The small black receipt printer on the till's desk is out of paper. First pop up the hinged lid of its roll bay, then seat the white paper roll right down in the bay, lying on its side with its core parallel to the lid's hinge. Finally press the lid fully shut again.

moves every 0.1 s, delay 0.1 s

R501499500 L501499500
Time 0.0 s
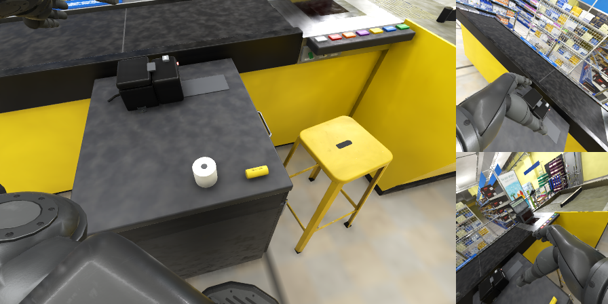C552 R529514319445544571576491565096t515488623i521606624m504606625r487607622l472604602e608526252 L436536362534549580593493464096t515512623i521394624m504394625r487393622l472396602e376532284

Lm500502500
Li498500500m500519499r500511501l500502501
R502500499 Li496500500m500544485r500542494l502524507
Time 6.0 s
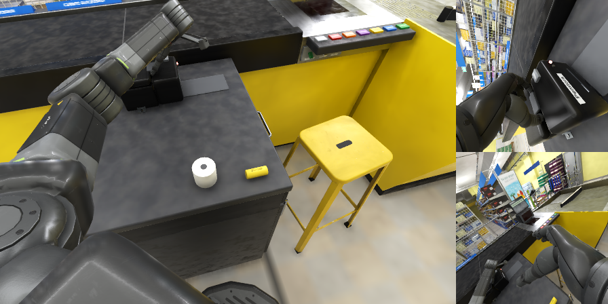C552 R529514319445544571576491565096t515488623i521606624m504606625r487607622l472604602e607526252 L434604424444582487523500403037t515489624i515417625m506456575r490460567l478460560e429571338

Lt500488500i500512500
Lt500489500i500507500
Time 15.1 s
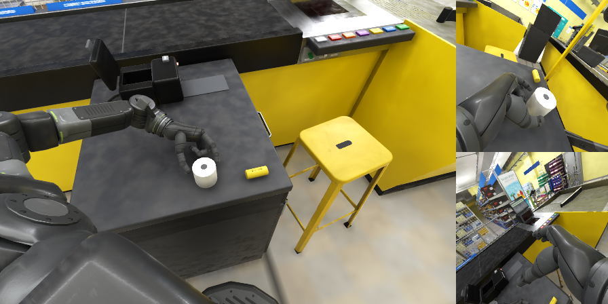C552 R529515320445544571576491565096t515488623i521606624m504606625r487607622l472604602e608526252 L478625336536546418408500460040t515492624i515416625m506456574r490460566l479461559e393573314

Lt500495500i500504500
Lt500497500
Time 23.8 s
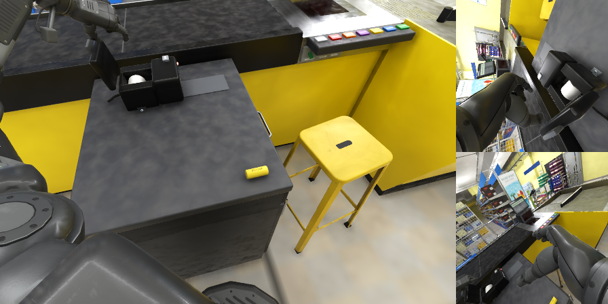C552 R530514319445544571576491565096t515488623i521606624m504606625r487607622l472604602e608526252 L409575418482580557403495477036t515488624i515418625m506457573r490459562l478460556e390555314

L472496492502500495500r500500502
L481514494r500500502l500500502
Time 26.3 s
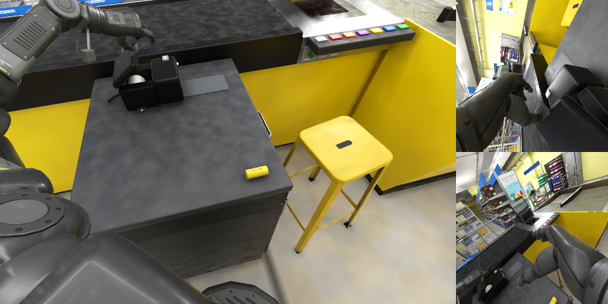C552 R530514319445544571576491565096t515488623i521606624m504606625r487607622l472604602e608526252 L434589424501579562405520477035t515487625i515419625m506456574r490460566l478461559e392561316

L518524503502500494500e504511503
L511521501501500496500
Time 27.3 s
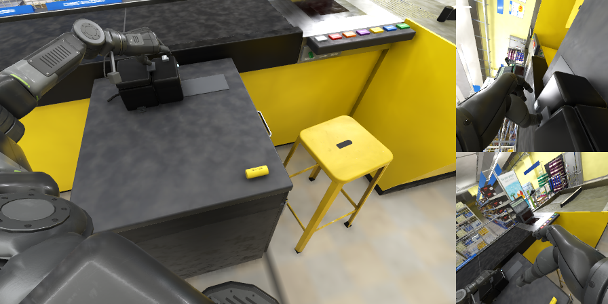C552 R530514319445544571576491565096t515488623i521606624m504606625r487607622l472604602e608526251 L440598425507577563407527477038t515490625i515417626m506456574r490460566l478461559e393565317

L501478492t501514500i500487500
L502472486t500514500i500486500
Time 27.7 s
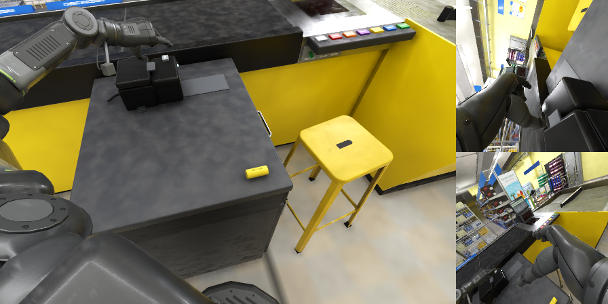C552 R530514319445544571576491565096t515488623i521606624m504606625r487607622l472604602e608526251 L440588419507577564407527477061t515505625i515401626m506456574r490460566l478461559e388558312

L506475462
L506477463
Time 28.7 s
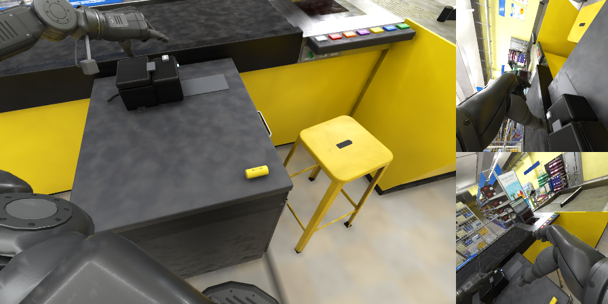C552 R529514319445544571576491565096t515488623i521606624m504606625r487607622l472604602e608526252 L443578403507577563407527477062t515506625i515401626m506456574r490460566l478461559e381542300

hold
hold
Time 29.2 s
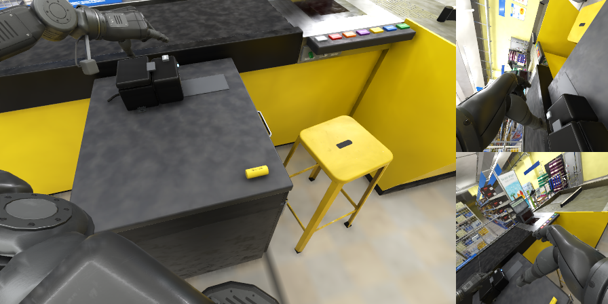C552 R529514319445544571576491565096t515488623i521606624m504606625r487607622l472604602e608526252 L443578403507577563407527477062t515506625i515401626m506456574r490460566l478461559e381542300

done
